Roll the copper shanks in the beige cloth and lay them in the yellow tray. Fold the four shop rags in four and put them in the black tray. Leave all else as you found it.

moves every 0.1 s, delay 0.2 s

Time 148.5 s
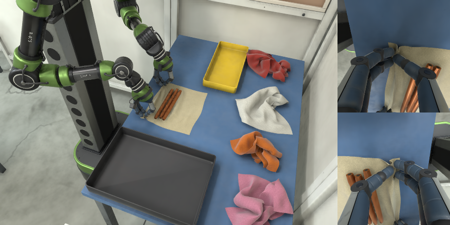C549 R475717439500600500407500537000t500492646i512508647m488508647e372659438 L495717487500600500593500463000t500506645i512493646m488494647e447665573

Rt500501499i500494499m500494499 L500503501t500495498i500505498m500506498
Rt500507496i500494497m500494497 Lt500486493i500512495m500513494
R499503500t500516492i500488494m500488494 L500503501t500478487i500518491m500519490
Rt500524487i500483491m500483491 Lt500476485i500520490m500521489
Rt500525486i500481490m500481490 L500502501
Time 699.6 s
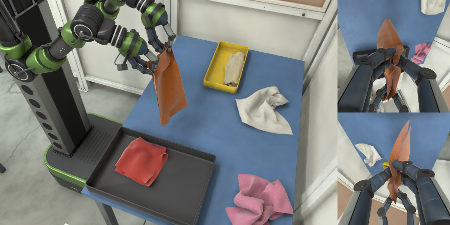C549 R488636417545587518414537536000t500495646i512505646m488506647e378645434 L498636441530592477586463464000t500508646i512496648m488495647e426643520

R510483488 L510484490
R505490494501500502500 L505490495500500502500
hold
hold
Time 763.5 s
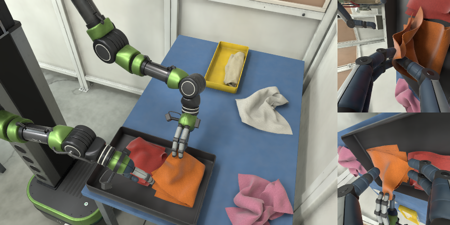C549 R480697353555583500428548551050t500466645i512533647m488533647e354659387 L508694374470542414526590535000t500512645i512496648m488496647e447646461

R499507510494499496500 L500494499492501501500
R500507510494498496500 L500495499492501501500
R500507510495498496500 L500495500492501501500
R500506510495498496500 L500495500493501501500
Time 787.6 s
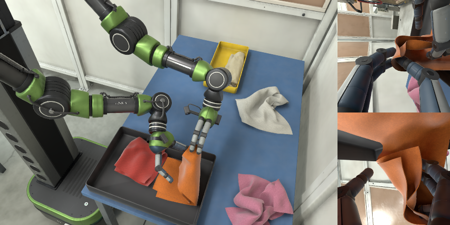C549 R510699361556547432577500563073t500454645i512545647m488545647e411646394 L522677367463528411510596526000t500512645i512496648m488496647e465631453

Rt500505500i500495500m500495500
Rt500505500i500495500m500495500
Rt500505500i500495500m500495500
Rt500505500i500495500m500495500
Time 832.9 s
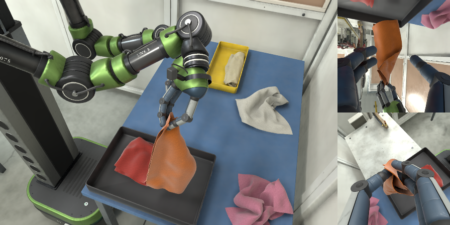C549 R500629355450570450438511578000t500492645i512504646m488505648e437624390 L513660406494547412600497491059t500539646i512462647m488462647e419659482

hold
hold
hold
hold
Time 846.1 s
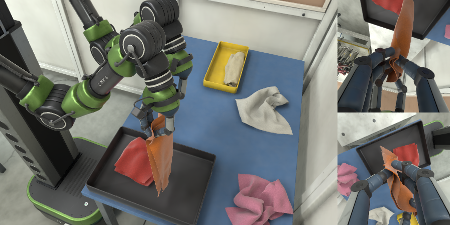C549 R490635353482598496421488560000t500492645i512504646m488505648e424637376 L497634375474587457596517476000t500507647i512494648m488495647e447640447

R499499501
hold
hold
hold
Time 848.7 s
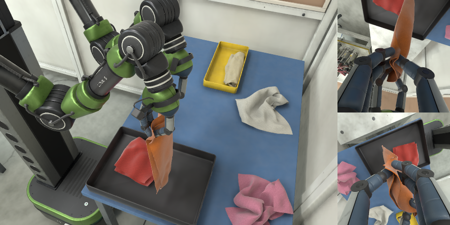C549 R491635354482598497421488559000t500492645i512504646m488505648e424637375 L497633376473587458595518476000t500507647i512494648m488495647e448640447

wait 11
R498502501 L500502501500501499500
R497504501 L500504502501502499500
R495508501 L501508502501504499500
R494511501 L502511502501505498500
R493514502500499501500 L503513502501506498500
R493515502 L503514502501506498500
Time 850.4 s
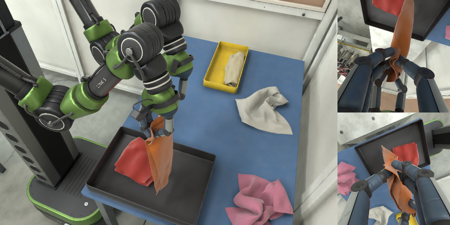C549 R490637354482598497421488560000t500492645i512504646m488505648e423638376 L497635376473587459595517474000t500507647i512494648m488495647e448640447

R494514502500499501500 L503514502501506498500
R494514501 L503513502501506498500
R495512501 L503511502500505498500
R495509501 L502509502500504498500
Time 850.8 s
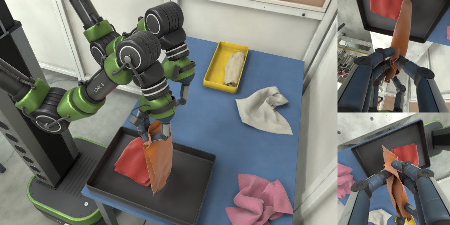C549 R488642354481598497420487559000t500492645i512504646m488505648e420641376 L499640376472588462593515467000t500507647i512494648m488495647e447641448

hold
R498502501500499500500
hold
hold
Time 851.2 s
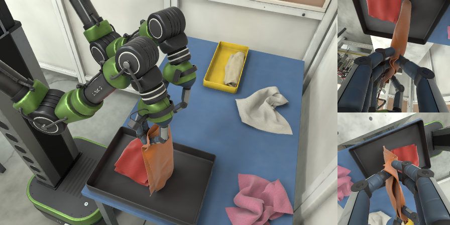C549 R487645354481598497420487559000t500492645i512504646m488505648e417642376 L499643377472589464592514463000t500507647i512494648m488495647e446642449

hold
hold
hold
hold
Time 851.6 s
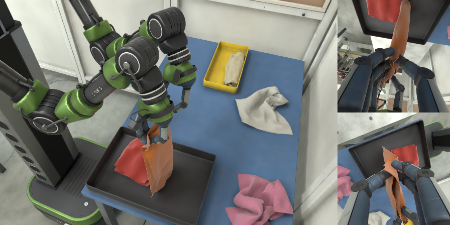C549 R487645354481598497420486558000t500492645i512504646m488505648e417642376 L500643377472589464592514463000t500507647i512494648m488495647e446642450

hold
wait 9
R498502500501500501500 L498502500501500501500
R498505499502500502500 L498505500502501502500
R499510498504500503500 L498509500504501504500
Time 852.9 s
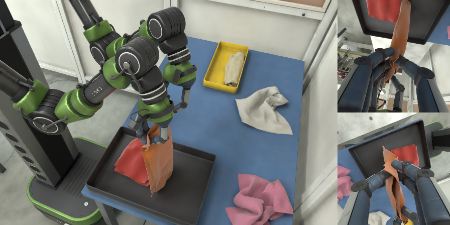C549 R487645354481598497420486558000t500492645i512504646m488505648e417642376 L500643377472589464592514463000t500507647i512494648m488495647e446642450

R501513497506499504500 L499512500505501505500
R503515496506499504500 L501514500505501506500
R506514495505499503500 L503514499504500506500
R509514494503499502500 L507513497503500504500
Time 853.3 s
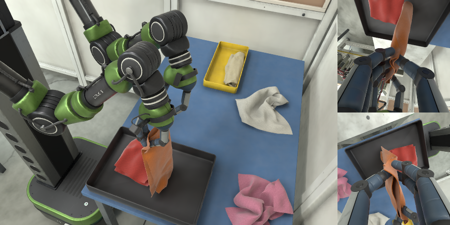C549 R487648354478598500420482557000t500492645i512504646m488505648e417642375 L499645377469589467591518463000t500507647i512494648m488495647e447641449

R512513494502499502500 L510513496502500503500
R515512493 L513512495501500502500
R516511493501499501500 L515513494501500502500
R517511492501499501500 L517513493
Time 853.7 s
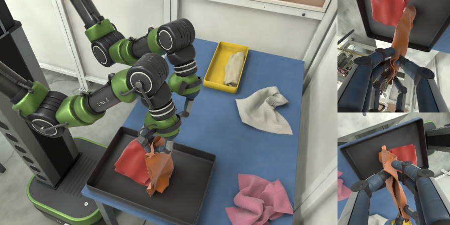C549 R490653352474597504420476555000t500492645i512504646m488505648e418641373 L501650376464589471590525464000t500507647i512494648m488495647e449640448

R517512492 L517512493501500501500
R517512493 L517513493
R517512493 L516513493500500500500
R517513493 L516513493499500499500
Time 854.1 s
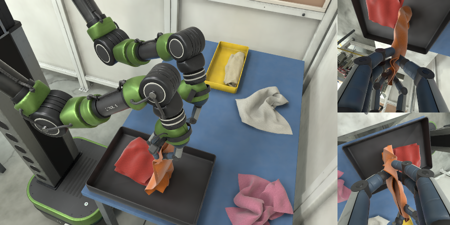C549 R495657349473596505420474554000t500492645i512504646m488505648e421639372 L507654373462588472589527464000t500507647i512494648m488495647e452637446

R517513493 L515513494
R517513493499500498500 L516513494
R516514493 L516514494
R516514493 L516514494499499498500
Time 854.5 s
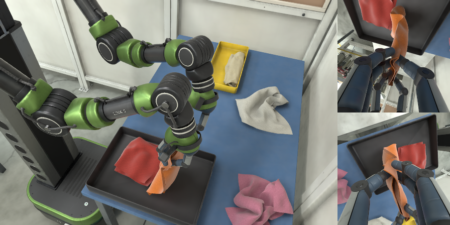C549 R501661347472596506420474554000t500492645i512504646m488505648e424636371 L512659371461588472589527464000t500507647i512494648m488495647e455634445

R516514493499500498500 L515514494499499497500
R516514494499500498500 L515514494499500496500
R515514494498499497500 L515515494499500496500
R515514494498499496500 L514515494498500496500
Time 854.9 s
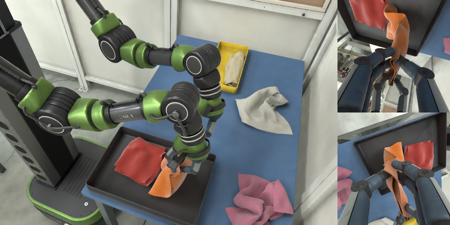C549 R507666344474596505420475554000t500492645i512504646m488505648e427634370 L518664369463588471590526464000t500507647i512494648m488495647e457632444

R515515494498499496500 L514515494498500496500
R514515494498499496500 L514515494498500495500
R514515494498499497500 L514515494498500495500
R514515494497499496500 L514516495498500495500
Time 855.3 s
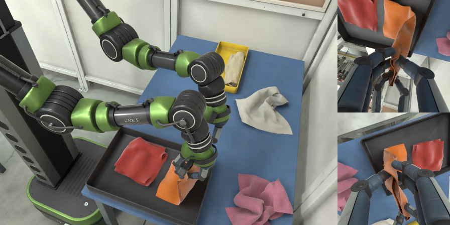C549 R513671342477597503418479554000t500492645i512504646m488505648e428632369 L523669366466589470590522463000t500507647i512494648m488495647e459630443

R515515494497500495500 L514516495498499495500
R514516494497500494500 L514515495498499494500
R514516494497500494500 L513515494497500494500
R513516494496500494500 L513515494497500493500
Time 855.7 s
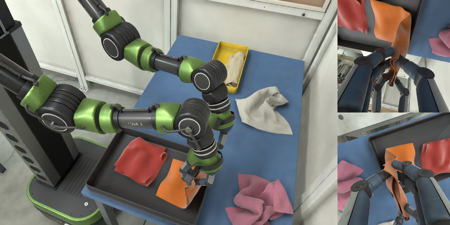C549 R518676340480598500417483554000t500492645i512504646m488505648e430630369 L528675364471590468591517463000t500507647i512494648m488495647e460628442

R513515494496500495500 L513515494497500494500
R511513496497500495500 L511513496498500494500
R509510497498500496500 L508510497
R505506498498500497500 L504506498499500497500
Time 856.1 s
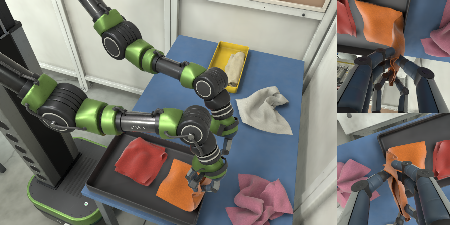C549 R523682337486599496416490554000t500492645i512504646m488505648e431629369 L533680362477591466592509463000t500507647i512494648m488495647e461627442

hold
hold
L499499501
hold
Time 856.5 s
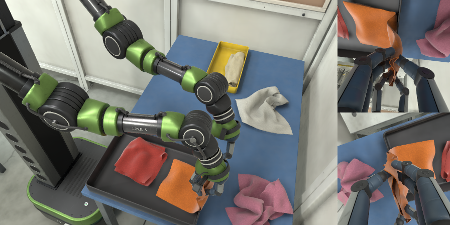C549 R525685336489599494416494554000t500492645i512504646m488505648e431628369 L535683361480591465592506462000t500507647i512494648m488495647e462626441

hold
R496495502501500500500 L496496503500500501500
R492491503503499501500 L492492504501500502500
R486486505504499502500 L487486507502500503500
R482482507506498503500 L483481508504501504500
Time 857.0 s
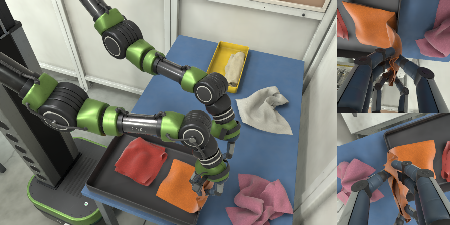C549 R525685336490599494416495554000t500492645i512504646m488505648e431629369 L535683361480591465592505462000t500507647i512494648m488495647e462626441

R479479508506498504500 L480479509504501505500
R478477508507498504500 L480478510504501506500
R478477508506499504500 L480478510504501506500
R478478508506499503500 L480478510504501505500
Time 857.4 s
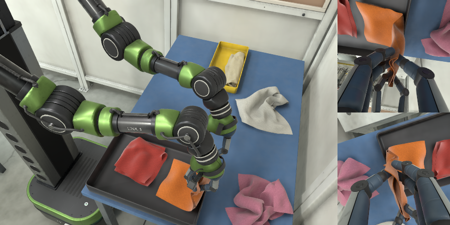C549 R520680338487599499416490552000t500492645i512504646m488505648e428631368 L531678363476592468592510462000t500507647i512494648m488495647e460629442

R479477508 L479477510503502504500
R478477508 L479477510
R478477508501500502500 L480476510501502502500
R478477509 L480477510501502502500
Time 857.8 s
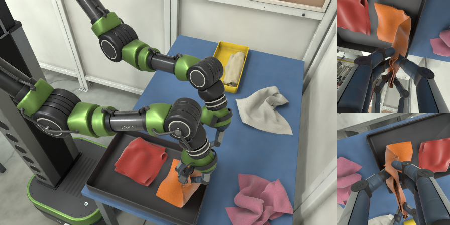C549 R514673341484599505415484551000t500492645i512504646m488505648e425634368 L524671366471591472591517462000t500507647i512494648m488495647e458631443

R478477509 L480477510
R478477509 L480477509500502502500
R479477508 L479478509500502502500
R478477508501500501500 L479478510501503502500
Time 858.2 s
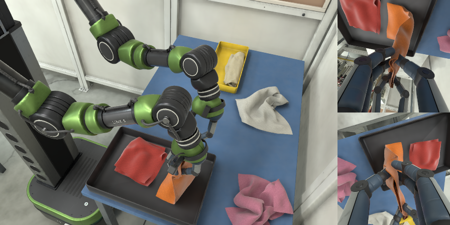C549 R507665344483598506415482550000t500492645i512504646m488505648e422637369 L518663369469591473590519460000t500507647i512494648m488495647e455634444

R478477509 L479477510
R478477509 L480477510501503501500
R478478509 L480478510501503501500
R477479509500501500500 L479478510501503502500
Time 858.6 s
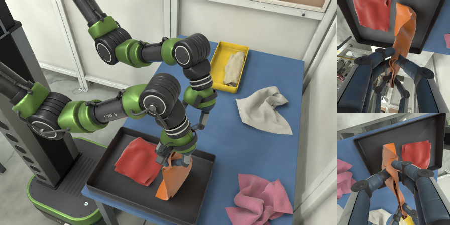C549 R500658346483598507416482550000t500492645i512504646m488505648e420639370 L511656372467591474589520458000t500507647i512494648m488495647e453636445

R477479510 L479479511501503502500
R477479510499501500500 L479478511501503502500
R477479510499501500500 L479478511501503502500
R477479509 L480479510501503502500
